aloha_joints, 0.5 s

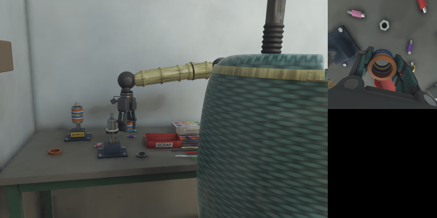R joints 112 54 66 104 101 82 -134, 737 -305 90, 0 0 -100, 1 -100 0, 55. Torso joints 608. Base. Camera -58 634 433, 52 -83 -20, -85 -53 3
[1.950, 0.950, 1.160, 1.816, 1.762, 1.424, -2.342, 0.49, 0.608, 0.000, 0.000, 0.000]

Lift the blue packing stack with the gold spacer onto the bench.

[1.875, 0.946, 1.121, 1.823, 1.695, 1.328, -2.327, 0.44, 0.608, 0.000, 0.000, 0.000]
